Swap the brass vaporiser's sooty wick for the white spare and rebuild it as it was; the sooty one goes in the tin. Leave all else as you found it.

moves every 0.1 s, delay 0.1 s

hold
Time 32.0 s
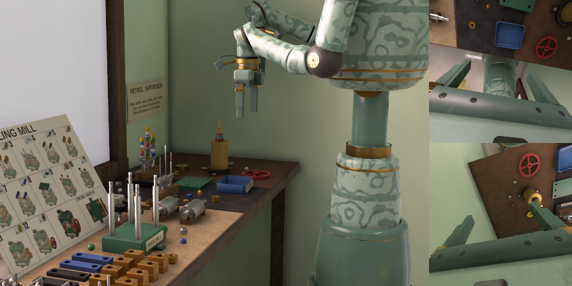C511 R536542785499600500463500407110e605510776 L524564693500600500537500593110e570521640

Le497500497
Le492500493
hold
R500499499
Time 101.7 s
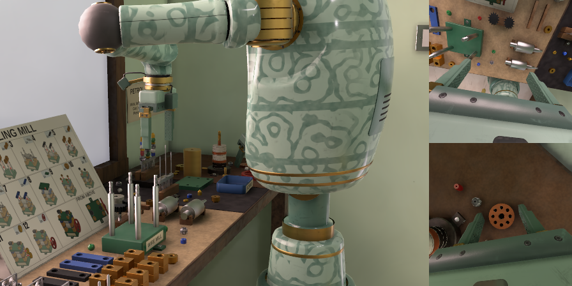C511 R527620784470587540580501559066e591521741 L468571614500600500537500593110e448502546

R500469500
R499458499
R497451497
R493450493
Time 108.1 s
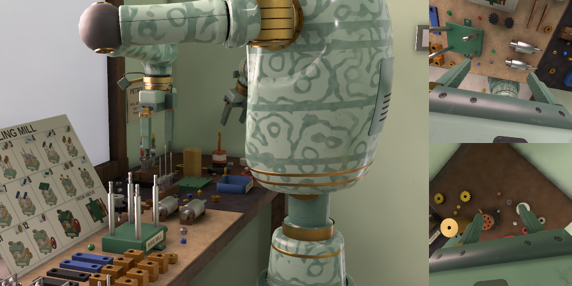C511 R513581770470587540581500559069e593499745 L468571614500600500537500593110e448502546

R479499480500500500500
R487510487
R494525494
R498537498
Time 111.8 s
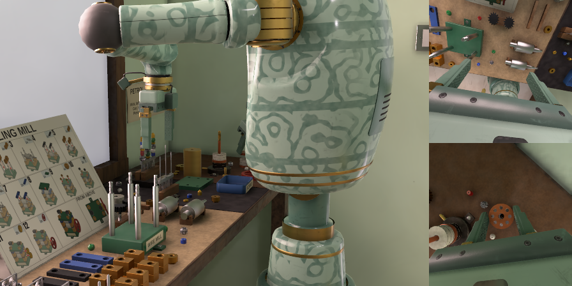C511 R527611784470587540580500559048e593513743 L468571614500600500537500593110e448502546

R500505499
R500501499
hold
hold
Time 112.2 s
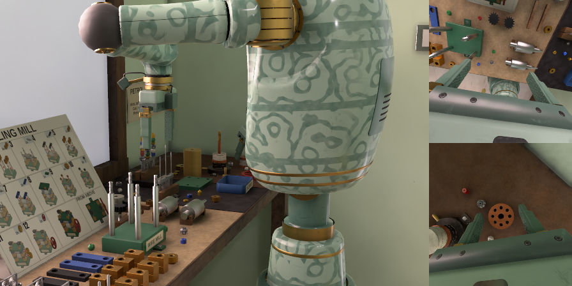C511 R527614784470587540580500559068e593516743 L468571614500600500537500593110e448502546

hold
R500492500500500500497
R500483499
R499469499
R496458496
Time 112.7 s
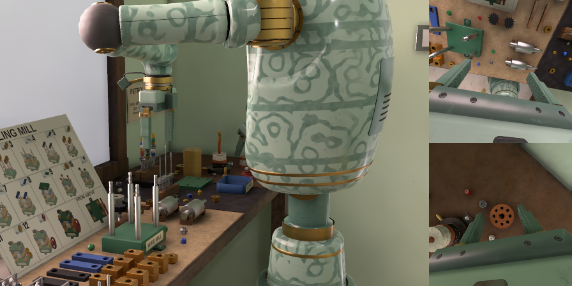C511 R527610784470587540580500560065e593513743 L468571614500600500537500593110e448502546

R490454491
R484456485
R476462478
R470469472
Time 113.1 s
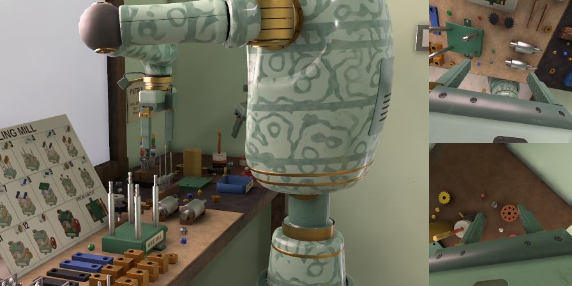C511 R523592780470587540580500559065e594498744 L468571614500600500537500593110e448502546

R467475470
R467480470
R472487474
R480495480
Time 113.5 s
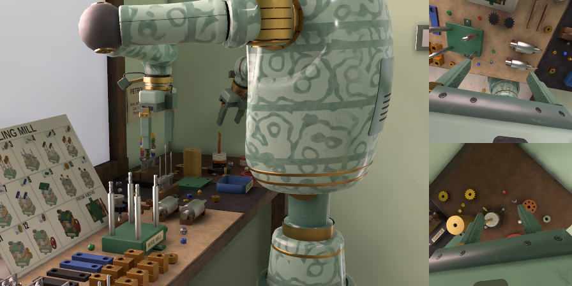C511 R510580767470587540580500559065e592503745 L468571614500600500537500593110e448502546

R488507488
R494520494
R498534498
R500544499
